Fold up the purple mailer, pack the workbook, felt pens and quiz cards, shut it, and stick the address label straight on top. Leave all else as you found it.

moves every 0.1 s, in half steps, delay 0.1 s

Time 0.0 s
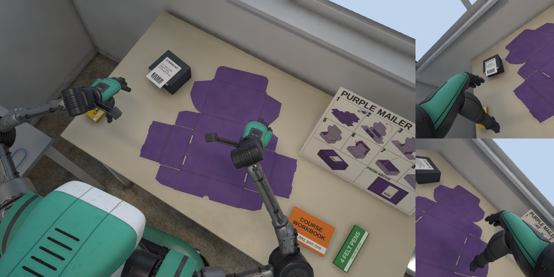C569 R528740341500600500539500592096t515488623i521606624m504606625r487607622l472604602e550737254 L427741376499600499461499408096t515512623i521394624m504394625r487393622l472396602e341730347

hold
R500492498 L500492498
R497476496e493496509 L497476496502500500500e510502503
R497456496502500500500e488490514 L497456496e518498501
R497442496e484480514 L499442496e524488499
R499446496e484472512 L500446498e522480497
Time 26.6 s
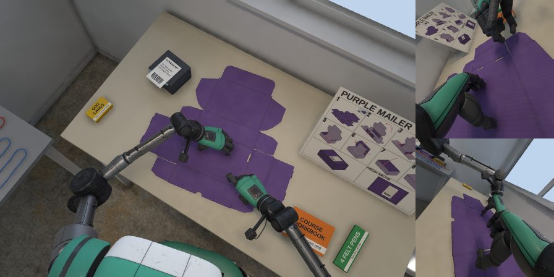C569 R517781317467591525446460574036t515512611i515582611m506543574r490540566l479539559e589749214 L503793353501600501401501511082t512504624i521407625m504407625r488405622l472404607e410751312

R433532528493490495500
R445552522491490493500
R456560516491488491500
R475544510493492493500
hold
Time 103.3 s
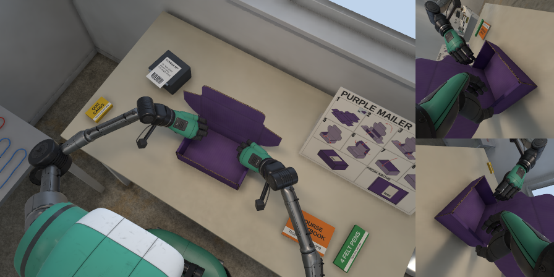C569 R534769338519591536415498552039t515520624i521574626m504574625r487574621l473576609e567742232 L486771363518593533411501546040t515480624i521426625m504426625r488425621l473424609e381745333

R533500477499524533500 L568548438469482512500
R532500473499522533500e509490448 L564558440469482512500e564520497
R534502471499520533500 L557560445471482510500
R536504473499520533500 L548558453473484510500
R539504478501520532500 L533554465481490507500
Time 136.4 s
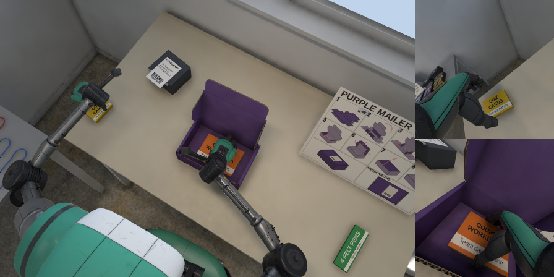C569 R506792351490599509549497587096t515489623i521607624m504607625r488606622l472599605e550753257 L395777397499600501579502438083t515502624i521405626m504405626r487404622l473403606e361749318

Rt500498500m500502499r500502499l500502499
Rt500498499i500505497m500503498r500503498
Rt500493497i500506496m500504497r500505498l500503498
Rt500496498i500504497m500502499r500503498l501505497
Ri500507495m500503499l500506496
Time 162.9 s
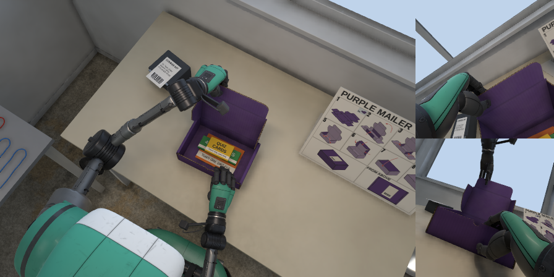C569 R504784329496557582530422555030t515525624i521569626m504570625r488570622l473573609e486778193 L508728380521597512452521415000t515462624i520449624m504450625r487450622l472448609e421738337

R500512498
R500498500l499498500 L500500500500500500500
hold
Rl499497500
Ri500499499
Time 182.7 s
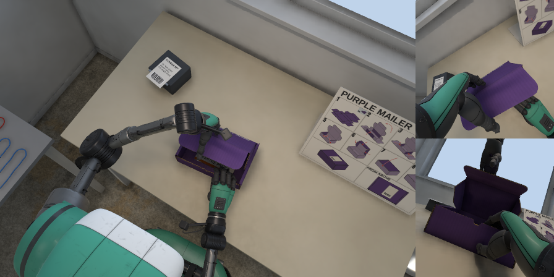C569 R504785329497557582529422556030t515524624i522569625m504570625r488570622l468570609e486778193 L498743343496594467456468416096t515512623i521404627m504394625r488393622l472395602e419738337

hold
Rl499497500
Li500501500
hold
Rl500497501 Lt500491502i500501501m500505500r500504500l500503502
Li500499500r500505500l500504502
Rl500498501 Li500498499m500505500r500505500
Li500498499m500505500r500505500l500502501
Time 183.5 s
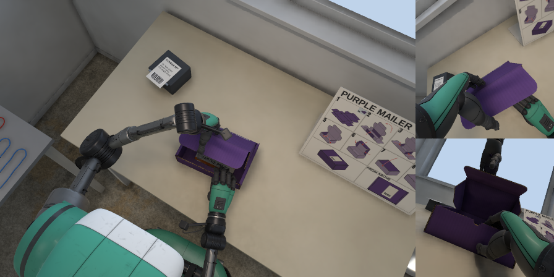C569 R504784329497557582529422556030t515524624i522569625m504570625r488570622l468570610e486778193 L498743343496594466456468416092t515506624i521401626m504397625r488397622l472398603e419738337

Lt500495501i500501500m500501500r500505500l500504502
Lt500493501i500503501m500501500
Rt500501500 Lt500493501i500504501m500502501r500504500l500504502
Rl499496500
Lm500502500
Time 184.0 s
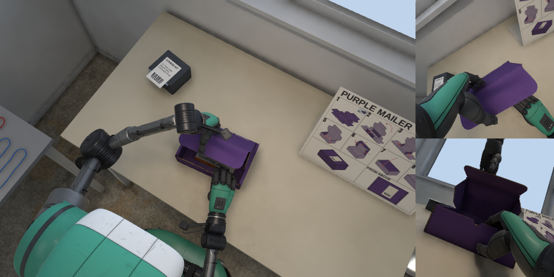C569 R504784329497557582528422556030t515524624i522569625m504570625r488570622l468571610e487778193 L498743343496594467456468416083t515498626i521401626m504400625r488402622l472403606e419738337

Li500502500
Rl500496499 L500506502504500497500t500499500i500502500
L501520504515496494500t500508499i500500499m500502500r500498500l500498499e471502506
L501532504525494488500e451500511
L500534502532496483500t500508498m500501500e443498510
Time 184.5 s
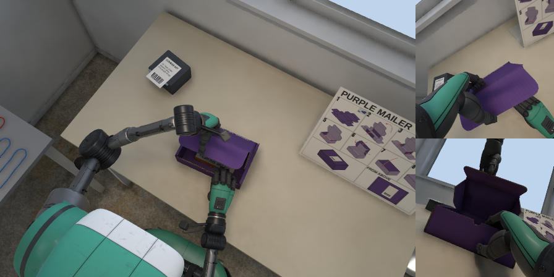C569 R504784329497557582528422556030t515524625i522569625m504570625r488570622l468569609e486778193 L498744344498596471456473414080t515497626i521403626m504402625r488404622l472404606e417738338

L500534502532500483500t500504499e444502506
L503540504530500486500e454510501
Rl499498500 L505546507523500489500
L508548513507500495500t500498500
Rl500498501 L511544521492500503500i500501501m500502501
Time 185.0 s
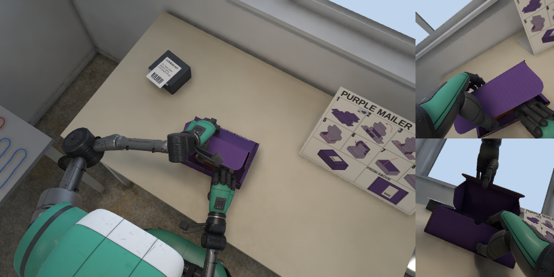C569 R504784329496557582528422556030t515525625i522569625m504570625r488570622l468570609e487779193 L498753345511599496456502410091t515508624i521402625m504401625r488402621l472402606e404740339

L514540528477500511500t500495501
L514534526472500514500t500494501m500504501r499501500
L508526515t500493502i500504501r499502501
L503518504489500506500t500491502i500504501m500503501l500499500
Rl499496500 Lt501488502i500506501r500503501l500503501
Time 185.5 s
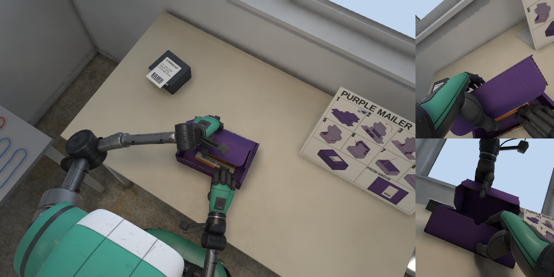C569 R504784329496557582528422556030t515525625i522569625m504570625r488570622l468571610e487779193 L501760350507599486456491411095t515509623i521400625m504399625r487400621l472402606e407741338

Rt500500499 Lt501484503i500508502m500505501
Lt501483502i500510502m500507501
Rl500496500 Lt500487502r500504501
Lr500505501
Li499508502
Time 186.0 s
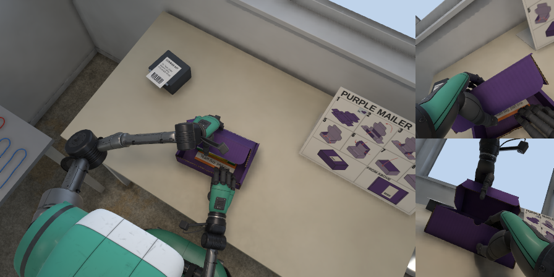C569 R504784329496557582528422556030t515524624i522569625m504570625r488570622l468570610e487779193 L501760351507599487456491411086t515501625i521400625m505399625r488400621l473407608e407741338

Rt500502500i499498500m500499500l504500499 Lt500493501i499507501m499504501r500504501
Rt500507499i499496499m500498499l504501499 L500512500494500503500m499505501
Rt501508499l504501500 L503508506498498500500i499509501m499506501
Rt500505499r500493500l502498500 L503508510
Rt500502500i500499500m500499500l500499500 L504510514i500506502m500504501
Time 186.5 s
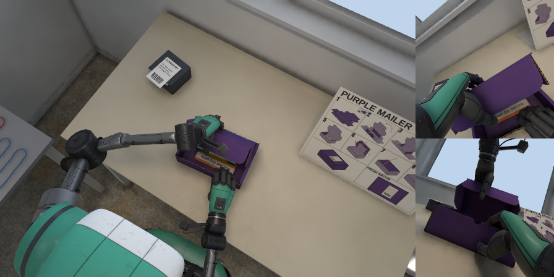C569 R504785329496557582529422556025t515527624i521566625m504568624r488570622l472573609e487779193 L501760351508599489456493411084t515500625i521401625m504400625r488401622l473408608e407741338

Rt500501500i500500501l500499500 L504514514489500506500t501497500i500503501m500501501
Rt500499501i500501501m500500501 L506518513485500508500t501499500i500501501r500500499
Rt500499500 L505516509i500501500r500501500
Lt500499500
Rt500499500l500499500 Lt500498500i500503500m500502500
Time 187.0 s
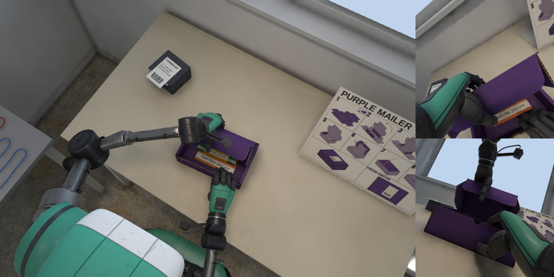C569 R504785329496557582529422556026t515526624i521567626m504568625r488563622l472574609e487779193 L502762354505598483456487411083t515500625i521403626m504402626r488403621l473408608e409741338

hold
Lr500499500l499498499
L498502498494500503500t500499500i500501500m500499500
Rt500499500 L498498498491500505500i499500500
L497498494489500506500t499500500r500499500
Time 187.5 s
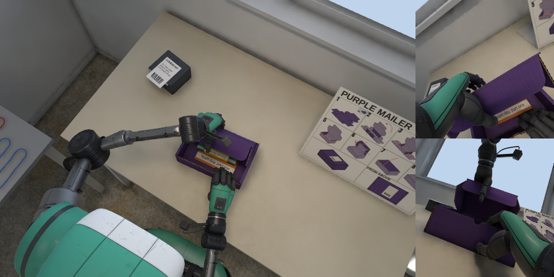C569 R504785329496557582529422555027t515526624i521568626m504568625r488563622l472575609e487779193 L502762354504598481456485411085t516502624i521403625m504401625r488402622l473409609e409741338

L495498491i500501500r500499500
L492500485498500500500l499496498
L491502481504500497500t499497501i500504501m500503500
L493502481504500497500t499495501i500507502m500506501
L496502486502500500500t499493501i500508502m500507501
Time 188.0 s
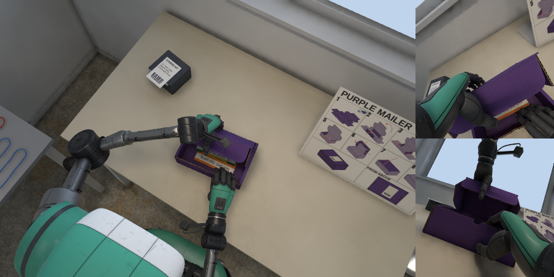C569 R504785329496557582529422556028t516524624i521567626m504568625r488563622l472575609e487779193 L501761351504598481457485411091t515504624i521399625m504397625r488398621l473408608e408741338

Lt499492501i500510502m501508501
hold
hold
Lt498495500
hold
R498488500 L499504494500502500500
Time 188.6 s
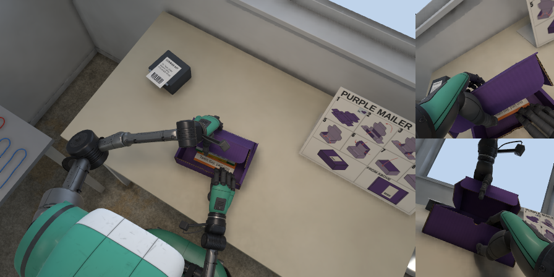C569 R504785329496557582530422556029t516524624i521567626m504568625r488563622l472575609e487778193 L501761351505598483457487411087t515501625i521399625m504398625r488398621l473408608e408741338

R497456496 L499506496507500495500i500507501m500505500
R504438475 L497508496513498492500
R514450441502496500500t500504500i500502500m500502500r499507500l500498500 L495506497515498492500t500498501
R534476424502490500500 L497508496515498494500t501500500i500503500
R560492437502480502500 L497512494515498494500i500501500m500501500e482504499
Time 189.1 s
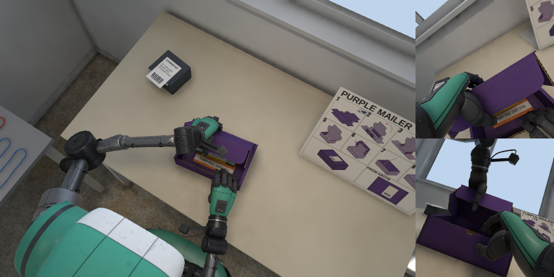C569 R504776324495557582529422556029t516524624i521567626m504568625r488564622l472573609e485776188 L500762351509599491458496410082t514499625i521403625m504401625r488400622l473408608e405743337

R578496454502474502500r500502500 L497514494513500494500t500501500
R584496464500474500500 L497514494511500494500m500499500
R580496464500476500500 L497512494508500497500
R560496471500480500500 L497512492506500497500t500499500i500500501
R532498485500488498500 L497510492
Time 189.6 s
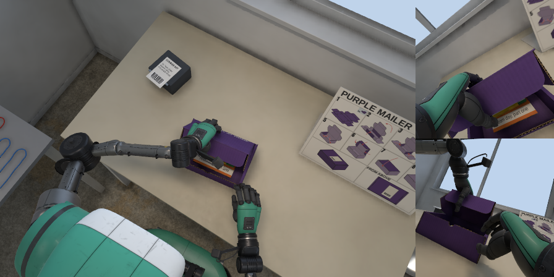C569 R521775311478556580518422560030t515525624i521569626m504570625r487570622l472572609e532761174 L500764350514599503458508409086t515503624i521403625m504401625r488400622l473408608e401744337

L497512492
L495512493500500500500i500501500
R498500500500500500500 L495512491
L495512491t501498501i500503500
L497512492498500500500m500503501r499500500
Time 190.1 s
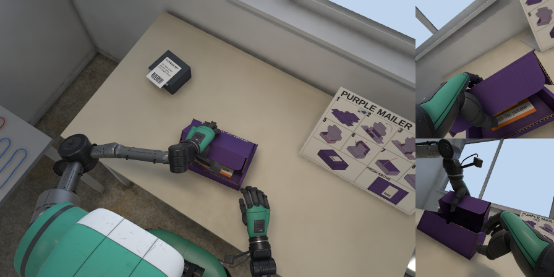C569 R525774309474557578515422561030t515525624i521569626m504570625r487570622l472572609e543752175 L499766348515599505458512410090t515504624i521399625m504398625r488399621l473407608e400745336

L497510494
Lt500494501i499508502m500505501r500502501
Lt500491501i499510502m500507501l499499500
hold
Lm500506501r500501500
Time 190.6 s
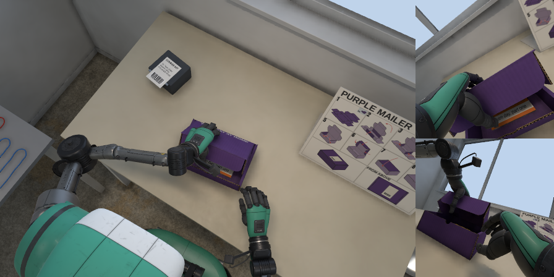C569 R525774309474557578515422561030t515525624i521569626m504570625r487570622l472572609e543752175 L499766347516598507458513410090t515503624i521399625m504398625r488398621l473407608e399746336

Li500507502m500505501
R496496501502500500500t500498500i500502500m500501500r500502500l500502500 Lt500497500i500506501
R465480507512506502500t500492500i500507500m500507500r500507500l500507500 Lt500498500i500505501m500504501
R428460517523512503500i500507500r500507500 Lt500499500
R408448534529516502500 Lt500500501
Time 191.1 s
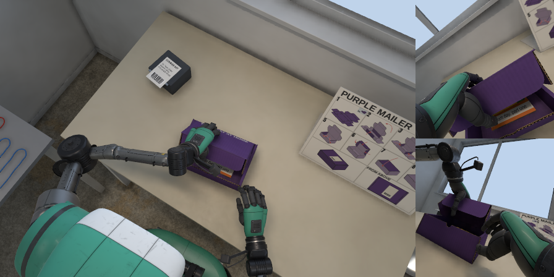C569 R521772310476552582517419556038t515521625i521573626m504573625r487574622l472576609e540754174 L499766347516598507458513410087t515501624i521399625m504398625r488398621l472406607e399746336

R410446547526518500500 Li500504501
R426452561518516501500 Lt500499500m500504500
R447462566511514505500 Lt500495501i499508502m500505501
R476480558 Lt500492501i499510502m500506501r500502501
R498500543502502502500
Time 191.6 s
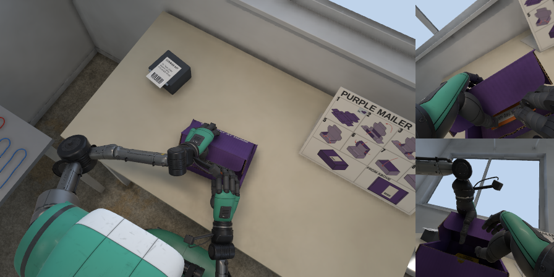C569 R503760323487537592526412539045t515517624i521576626m504577625r487577622l472579609e504776185 L499766347516598506458513410090t515503624i521399625m504398625r488398621l472406607e399746336

R510510527
R511512519 Lt499495500i500508501
Li500507501r500501500
R503504506r500503500 Lt500507499i500502500m500504500r500503500l500496498
hold
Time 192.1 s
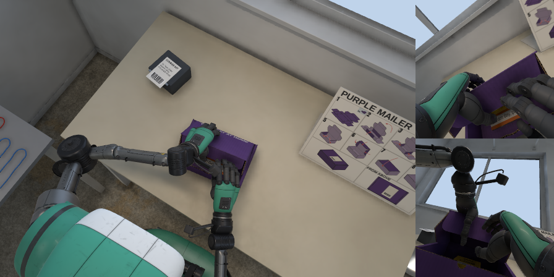C569 R504761328487536592526411538045t515517624i521576626m504577625r488575621l472579609e502780192 L499766347516598506458513410081t515496625i521401625m504399625r488399622l472406607e399746336

Rr499504501 Li500503501m500505501r500504500
Rr499504501 Li500504501m500506501
Rr499505501 Li500505501r499505500
R500500500500500500500 L500500500500500500500m499507500
Rr499506501 Li499505501m499508500
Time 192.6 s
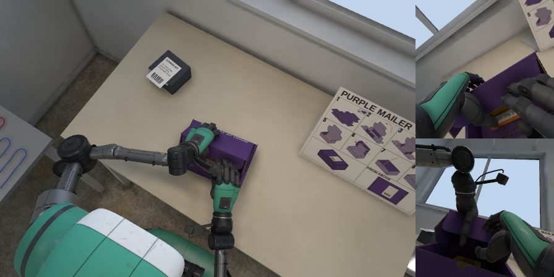C569 R504761329488536592526411538045t515517624i521576626m504577625r488575621l472579609e502780192 L499766347516598506458513410088t515504624i521401625m504400625r487401621l473404607e399746336

Li499505501r500504500
Rr499503501 Lr500501500
Rr499502501 Li500504501m500505501
Lr501500501
R503502504498500500500 Lm501505501
R505504507r500501501
Lr501500500
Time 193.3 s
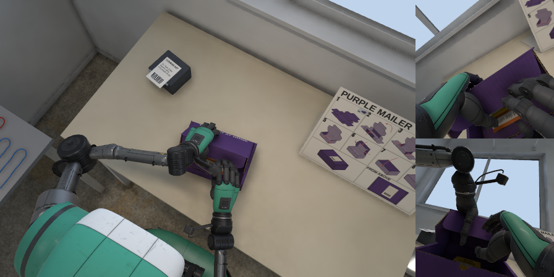C569 R504761328488536592526411538045t515517624i521576626m504577625r487579622l472579609e501780192 L499766348517598507458514410086t515504624i521403625m504403625r488403622l473404606e399746336

Lr500499500
Rr500501500
hold
hold
R500504500r499500500 L502496500496496503500t500506500i500498501m500498501r500494500l499494497
R500508500 L507484503494490503500t500508499i500497500m500494501r500492500l500493497
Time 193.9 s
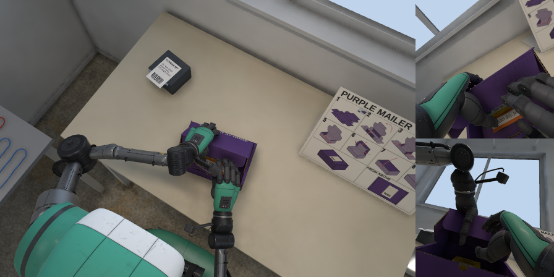C569 R504761329488536592526411538045t515517624i521576626m504577625r488578622l472579609e501780193 L499766348517598507459514410086t515504624i521403626m504403625r488402622l473403606e399746336

L504470497488490504500t500507499i500496500m500493501r500493500l500493497
R502506500 L498460486483494507500i500495498m500494499r500496499l500496498
R500502500498500500500r500499500 L491454479477498509500i500493498
L490448475471500512500i500495498m500498499
L490448475467500513500i500498500e532468512
